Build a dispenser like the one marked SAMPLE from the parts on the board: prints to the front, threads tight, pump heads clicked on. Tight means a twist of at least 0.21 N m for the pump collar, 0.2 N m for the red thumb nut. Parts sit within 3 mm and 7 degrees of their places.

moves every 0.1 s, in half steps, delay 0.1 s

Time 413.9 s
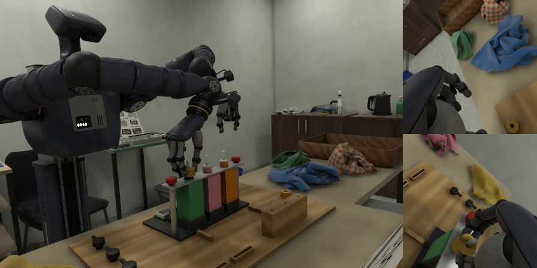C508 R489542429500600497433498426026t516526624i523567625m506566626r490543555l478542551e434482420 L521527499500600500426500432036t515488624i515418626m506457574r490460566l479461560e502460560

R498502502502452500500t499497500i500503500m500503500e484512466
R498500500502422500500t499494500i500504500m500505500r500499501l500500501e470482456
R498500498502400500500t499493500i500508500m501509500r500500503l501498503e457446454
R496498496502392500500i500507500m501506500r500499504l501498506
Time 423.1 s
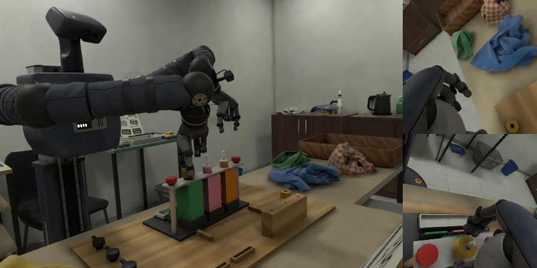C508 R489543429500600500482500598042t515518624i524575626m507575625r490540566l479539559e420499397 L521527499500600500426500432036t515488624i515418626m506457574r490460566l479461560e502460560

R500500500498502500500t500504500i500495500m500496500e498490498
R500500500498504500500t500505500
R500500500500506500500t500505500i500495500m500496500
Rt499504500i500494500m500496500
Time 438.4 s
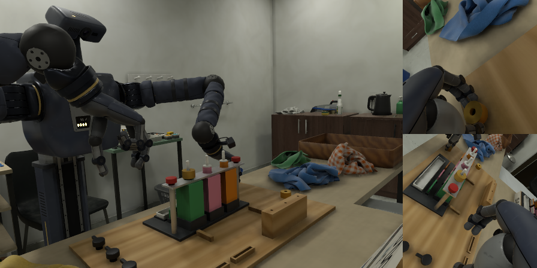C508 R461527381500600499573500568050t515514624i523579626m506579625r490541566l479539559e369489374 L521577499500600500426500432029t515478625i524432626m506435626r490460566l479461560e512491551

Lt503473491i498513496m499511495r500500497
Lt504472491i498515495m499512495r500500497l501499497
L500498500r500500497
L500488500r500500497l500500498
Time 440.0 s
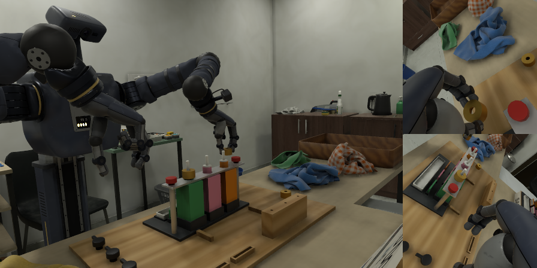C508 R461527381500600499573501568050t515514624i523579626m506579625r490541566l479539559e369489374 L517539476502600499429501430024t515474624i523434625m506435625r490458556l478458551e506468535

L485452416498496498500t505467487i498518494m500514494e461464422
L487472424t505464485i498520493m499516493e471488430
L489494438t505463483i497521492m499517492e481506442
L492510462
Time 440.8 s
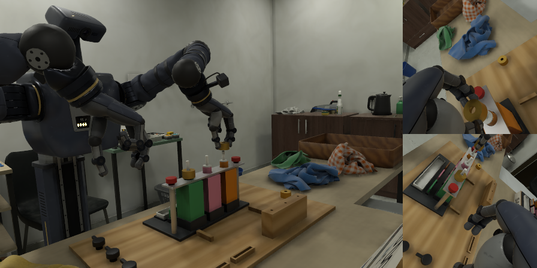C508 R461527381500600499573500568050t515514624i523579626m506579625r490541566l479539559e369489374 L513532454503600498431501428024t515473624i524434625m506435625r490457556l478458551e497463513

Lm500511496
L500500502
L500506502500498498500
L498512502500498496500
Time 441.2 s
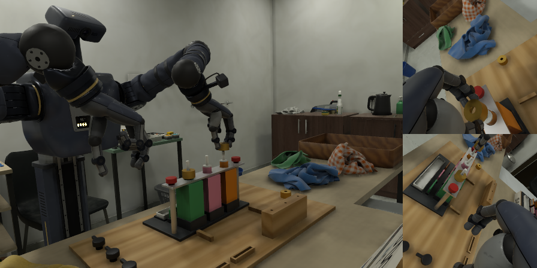C508 R461527381500600499573500568050t515514624i523579626m506579625r490541566l479539559e369489374 L513532454503600498431501428024t515474624i524434626m507435625r490456556l478458551e497464513

L498518500
L498520500500500498500
L500518500
L500514500
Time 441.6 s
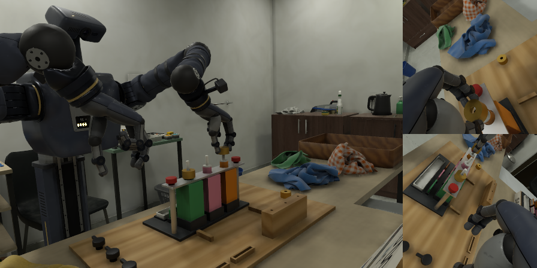C508 R461527381500600499573500568050t515514624i523579626m506579625r490541566l479539559e369489374 L512536454505600498431502427024t516474624i524434626m507435625r490456556l478458551e498465512

L500508500
hold
hold
L500510502
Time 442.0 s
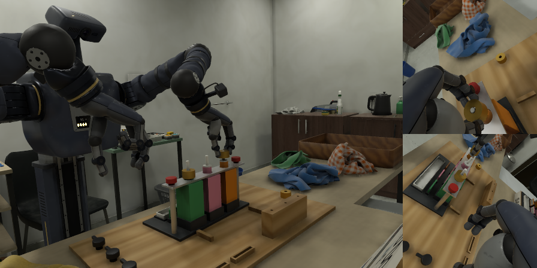C508 R461527381500600499573500568050t515514624i523579626m506579625r490541566l479539559e369489374 L512538454505600498431502427024t515474624i524434626m507435625r490456556l478458551e498466512

L500518502
L502520500
L502514500
L500510500
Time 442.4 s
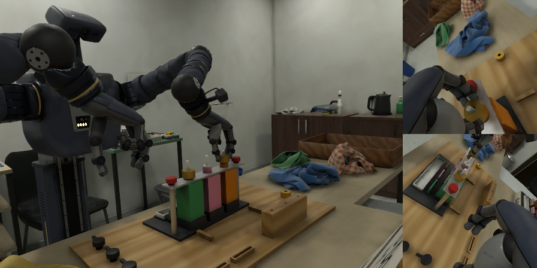C508 R461527381500600499573500568050t515514624i523579626m506579625r490541566l479539559e369489374 L513541454505600498431502427024t515474624i524434626m507435625r490456556l478458551e498468512

L498508500
hold
L500502500
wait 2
L500502502500516500500t504468488i497519493m499514494
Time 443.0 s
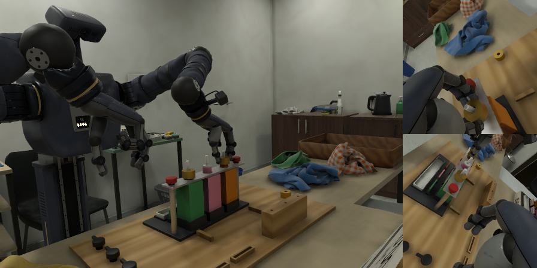C508 R461527381500600499573500568050t515514624i523579626m506579625r490541566l479539559e369489374 L513542454505600498431503427024t516474624i524434626m507435625r490456556l478458551e499469511

L500502502500534500500t504464485i496521492m499516493e504486520
L502500502500554500500t504463484i496522492
L502500502500570500500
L502500502500588500500t503466486i498520492m499514494e517482570
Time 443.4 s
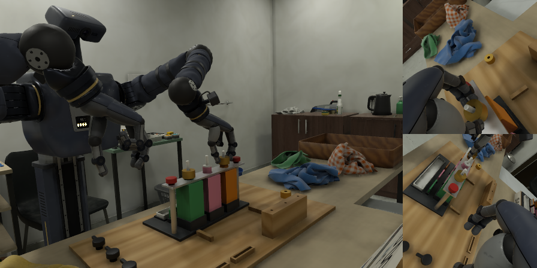C508 R461527381500600499573500568050t515514624i523579626m506579625r490541566l479539559e369489374 L513542454505600498420503440024t516473624i523434625m507436625r490456556l478458551e500466515

L504500502500602500500t502474491i499517495m499510496
L504500502500608500500t502470489i499518494m499512495e523496602
L502500500500610500500t503466487i498520493m500514494
L502500500500608500500t503463484i497522491m500516493e517518604
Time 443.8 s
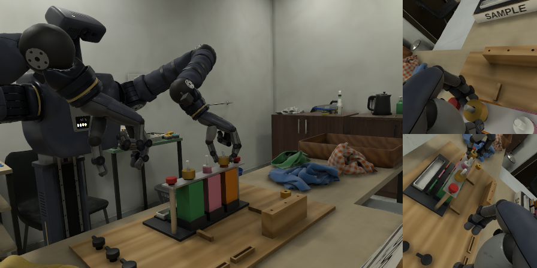C508 R461527381500600500573500568050t515514624i523579626m506579625r490541566l479539559e369489374 L513542454502600495401503513024t516473624i524433626m506436625r490456556l478458551e504464533

L502500500498604502500
L502500498498590502500e503510566
L502500498498574502500
L502500498500566500500e500506526
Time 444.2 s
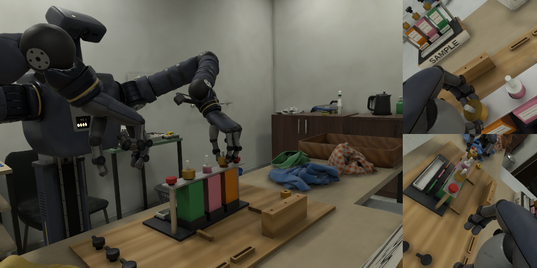C508 R461527382500600499573500568050t515514624i523579626m506579625r490541566l479539559e369489374 L513542454498600496436502577024t515473624i524434625m507436625r490456556l478458551e506467551

L502500498498564500500t504466486i497520493m499514494
L502500498498562500500t503472490i497517495m499511496e514550520
L502500498500562500500t503473491i497516495m499510496
L502500500500564500500
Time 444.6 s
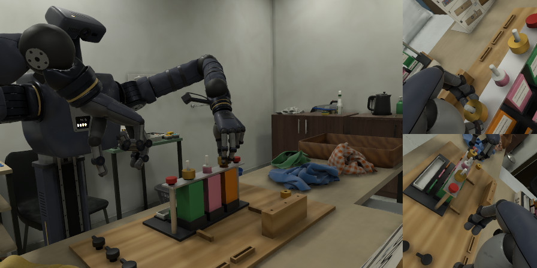C508 R461527381500600499573500568050t515514624i523579626m506579625r490541566l479539559e369489374 L513542454496600497477502597024t515474624i524434625m506436625r490456556l478458551e508472556

L500500498500570500500
L498500498500578500500t503471490i498518494m500511496
L498500498500586500500t503468488i497519493m500513495
L498500498500596500500t503473491i497517494m500510496e507536426
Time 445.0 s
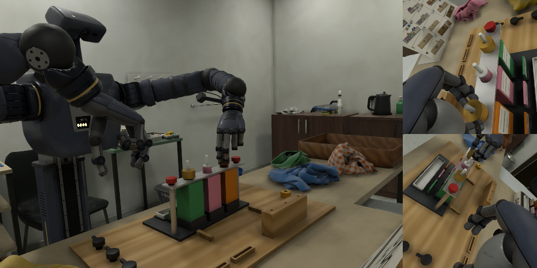C508 R461527381500600499573500568050t515514624i523579626m506579625r490541566l479539559e369489374 L514542453495600499520502598024t515474624i524434626m506435625r490456556l478458551e511485553

L498500496500606500500
L498500496500610500500t503470489i498518494m499512495e491516384
L496500498500612500500t503466487i498520493m499513495
L496500500500612500500t503463484i498522491m499515493
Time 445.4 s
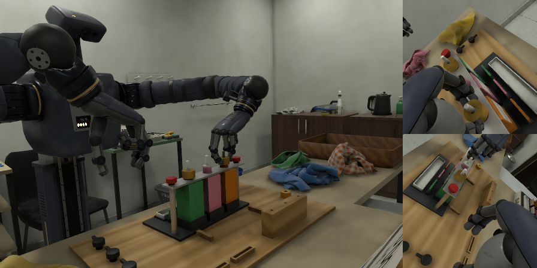C508 R461527381500600499573501568050t515514624i523579626m506579625r490541566l479539559e369489374 L513543453495600502580503560024t516474624i523434625m506436625r490456556l478458551e511492534

L496500500502604498500e463498386
L498500500502584498500
L498498500502560498500
L500498502502532498500
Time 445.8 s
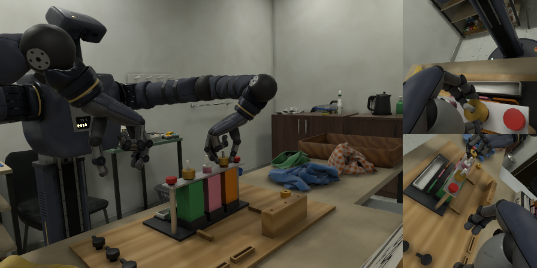C508 R461527381500600499573501568050t515514624i523579626m506579625r490541566l479539559e369489374 L513543453497600504598503482023t514473624i526434625m505436625r490456556l478458551e504493512

hold
hold
hold
L500500500502496498500t504475492i496515495m501510496
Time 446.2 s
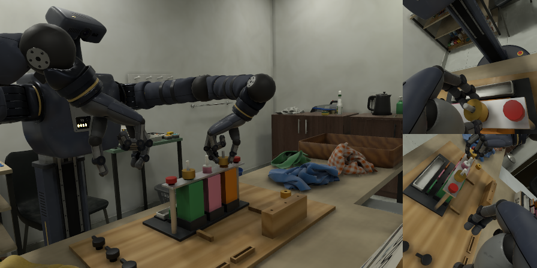C508 R461527381500600499573500568050t515514624i523579626m506579625r490541566l479539559e369489374 L513543453498600505595503468023t514473624i526434625m505436625r490456556l478458551e503493509

L500500500500490498500t501494499i499504499m500502499
L500500502500476500500t500501500i500499500m500499500
L502498502500456500500t500502500i501498500m499498500
L502500504498430498500t500502500i500497500m500497500e531496574
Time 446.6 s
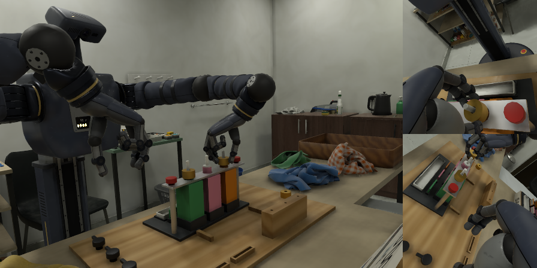C508 R461527381500600499573500568050t515514624i523579626m506579625r490541566l479539559e369489374 L513543453499600505597502477026t513475624i526433625m505435625r490456556l478458551e504493511

L502500506496406496500t501505500i500495500m500495500r500501501l500500501
L500500508494394496500t502508500i499492500m501492500r500502504l501502503e535490626
L498500506494392496500t501505500i498495500m501493500r500501503l501503504e521484630
L498498504496392496500t501502500r500502506l501503504
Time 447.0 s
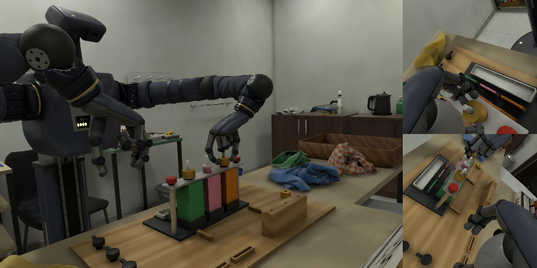C508 R461527381500600500573500568050t515514624i523579626m506579625r490541566l479539559e369489374 L513543454499600503593500538037t514480624i526427625m505429625r490458557l478459552e510492531

L496498502496394498500r500501504l500501505
L496498500496402500500r500500504l500499503e493460578
L498498498498412500500r500500502l500499503
L500498498498420500500r500500502e486434526
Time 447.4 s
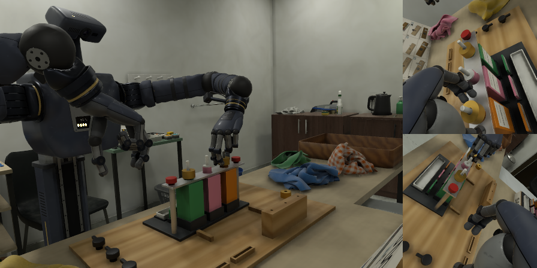C508 R461527381500600499573500568050t515514624i523579626m506579625r490541566l479539559e369489374 L513543454500600501541500591042t515482624i524425625m506425625r490459563l478461558e511486552

L500500500498428500500r500500502
L498500500500434500500r500500502
L498502500500434500500r500501501e486454488
L500500500500432500500e496486488
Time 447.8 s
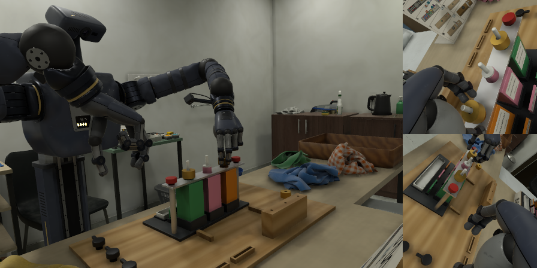C508 R461527381500600499573500568050t515514624i523579626m506579625r490541566l479539559e369489374 L513543454500600500488500599042t515482624i524425625m506425625r490459566l478461560e508473555

L500500498500430500500e508520488
L502500498500424500500e512532476
L502500498500412500500
L502500498500400500500
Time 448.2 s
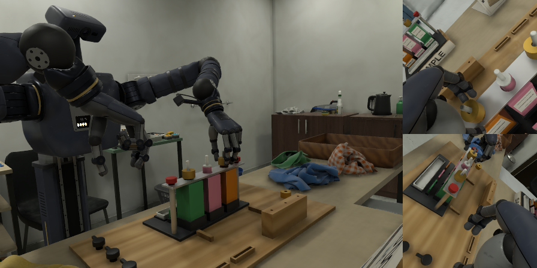C508 R461527381500600499573500568050t515514624i523579626m506579625r490541566l479539559e369489374 L513543454500600500441500581042t515482624i524425625m506425625r490460566l478461560e508474551

L500498496500394498500
L500500498502392498500e485486398
L502500500502392500500
L502500500502396500500e475490406
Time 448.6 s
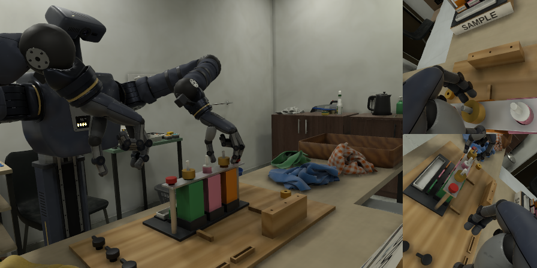C508 R461527381500600499573500568050t515514624i523579626m506579625r490541566l479539559e369489374 L513543453500600499404500528042t515482624i524425625m506425625r490460566l478461560e507472534

L500500500502414500500
L498500500502438500500
L498500502502466502500
L500500502e494496490
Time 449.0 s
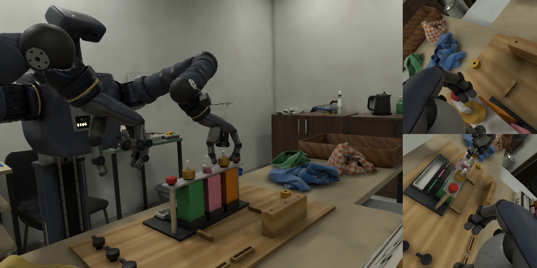C508 R461527381500600499573500568050t515514624i523579626m506579625r490541566l479539559e369489374 L513543453501600499408500461042t515482624i524425625m506425625r490460566l478461560e503472519

hold
hold
L500500500500502500500t500495500i500505500m500504500
L500500500500504500500
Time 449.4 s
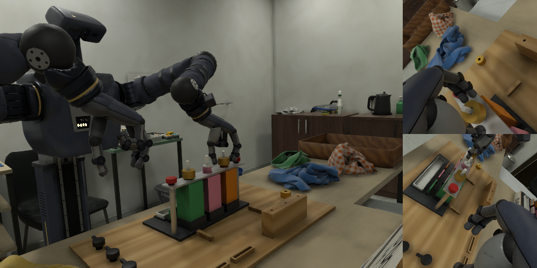C508 R461527381500600499573500568050t515514624i523579626m506579625r490541566l479539559e369489374 L513543453500600500412500453042t515482624i524425625m506425625r490460566l478461560e503472518

L500500500500504500500t500495500i500505500m500504500
L500498500500504500500t500496500i500505500m500504500
L500500500500506500500t500496500i500505500m500504500
L500500500500506500500t500496500i500505500m500504500
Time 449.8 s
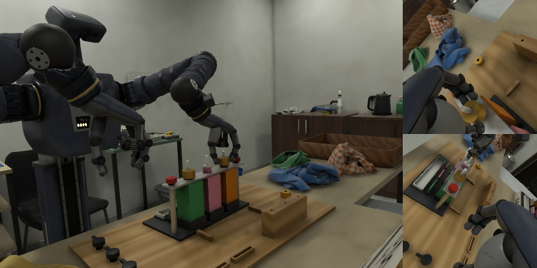C508 R461527381500600499573500568050t515514624i523579626m506579625r490541566l479539559e369489374 L513543453500600500411500455031t515476624i524431625m506430625r490460566l478461560e503472518

L500500502500504500500t500501500i500505500m500499500
L500500500500508500500t501487497i499506498m500505498r500500499l501500499
L500500500500522500500t503472490i498512495m500512495r500500497l501500497
L500500500500542500500t503469489i498513495m500513495
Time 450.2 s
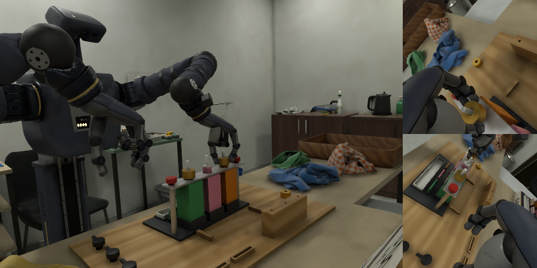C508 R461527381500600499573500568050t515514624i523579626m506579625r490541566l479539559e369489374 L513543453500600500409500458028t515476625i524435626m506432625r490460566l478461560e503472519

L500500502500570500500t502474491i498513496m500512496r500500497l501500497e513490556
L498500502500592500500i498514496m500513496r500500497
L498500502498602500500t502472490i497515495m499514495r500500497l500500498
L498500502498604502500t502469488i497517495m499515494r500500497l500500498e517510598
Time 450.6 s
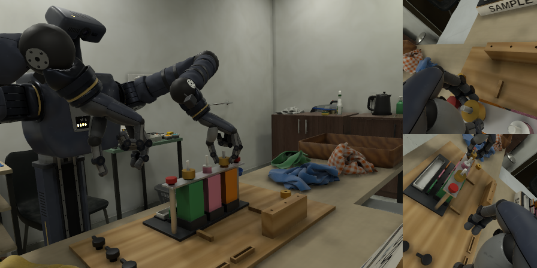C508 R461527381500600500573500568050t515514624i523579626m506579625r490541566l479539559e369489374 L513543453500600501400500506024t516473624i524435625m506433625r490460562l479461556e506470530

L500500502500606502500t503465485i497518494m499517493r500500497l500500498
L498500502500604500500t503464484i497519493l500499498e507520586
L498500502498592500500m500517493r500499498l500499498e499508562
L500500500498580502500i497520493
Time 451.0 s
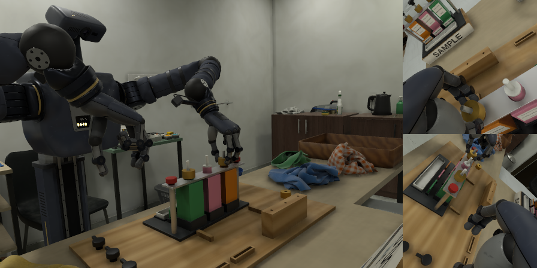C508 R461527381500600499573500568050t515514624i523579626m506579625r490541566l479539559e369489374 L513543453500600501426499567024t516472624i524435625m505433625r490460559l479461553e509474549

L500500500498572502500
L502500502498570502500r499499499l500499499
L502498502500570500500
L500498500500572500500e514570500
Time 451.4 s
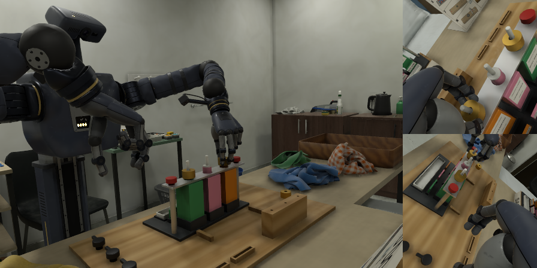C508 R461527381500600499573500568050t515514624i523579626m506579625r490541566l479539559e369489374 L512543454500600500475500597023t516472624i523435625m505433625r491460557l479460552e509477556

L500500500500578500500r500498499e516598486
L502500502500586500500
L500500502500594500500
L500498500500600500500
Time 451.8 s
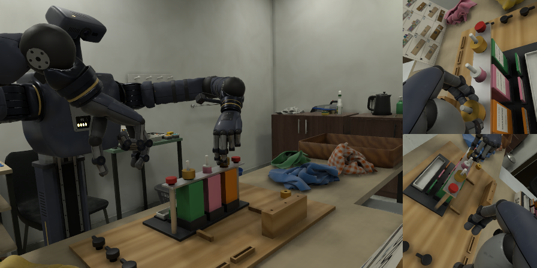C508 R461527381500600499573500568050t515514624i523579626m506579625r490541566l479539559e369489374 L513543454500600500529500596023t516472624i524435625m505433625r490458556l478459551e512493553

L500500500500604500500
L500500500500606500500
Re500500500 L500500500500592498500t502465485e487492404
L500498500500572498500
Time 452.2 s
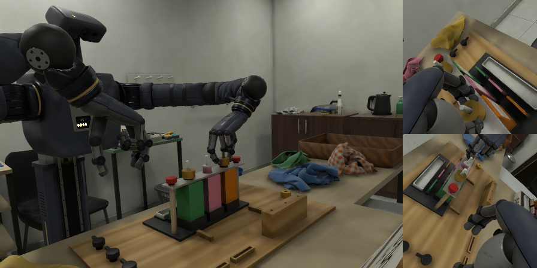C508 R461527381500600499573501568050t515514624i523579626m506579625r490541566l479539559e369489374 L513543454499600500590501543023t516472624i524435625m505433625r490457556l478459551e511498535

L500498500502544498500
L500498500502518498500
hold
hold
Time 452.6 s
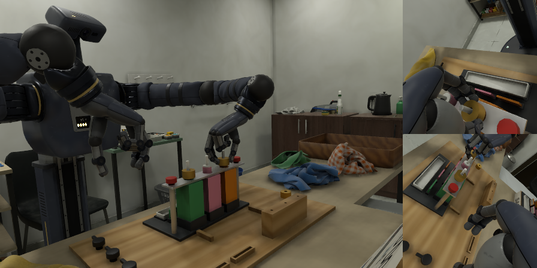C508 R461527381500600499573500568050t515514624i523579626m506579625r490541566l479539559e369489374 L513543454499600500600501509023t515472624i524435625m505433625r490457556l478459551e509497525

hold
hold
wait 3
L500498500500498500500t501476492i498513496m501512496
L500498500500490500500t500494499i500503499m500503499
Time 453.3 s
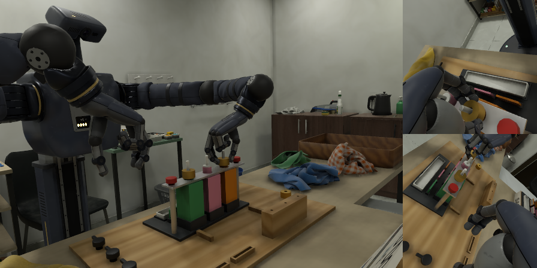C508 R461527381500600499573500568050t515514624i523579626m506579625r490541566l479539559e369489374 L513543454500600500600500510023t515472624i524435625m505433625r490457556l478459551e509497524

L500498500500476500500t500501500i500499500m500499500
Re500498500 L500498502500458500500t500502500i500497500m499498500e510496546
L498498502500430500500t501502500i500496500m500497500
L498500502500406500500t501505500i500495500m500495500r500500501l500500501e513492594
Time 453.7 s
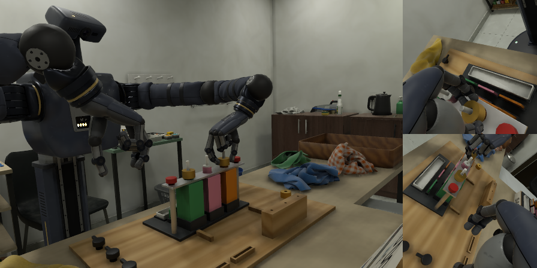C508 R461527381500600500573500568050t515514624i523579626m506579625r490541566l479539559e369489374 L513543454500600500596500527028t514475624i524433626m505431625r490457556l478459551e510497529

L498502500500396500500t501508500i500492500m501493500r500500503l500500503
L498500500498396500500t500506500i500495500m501496500r500501503l500501503
L498498498498402500500t500502500r500502506l501502505e495468578
L498500498498408500500m501500500r500501504l500501503e491438554
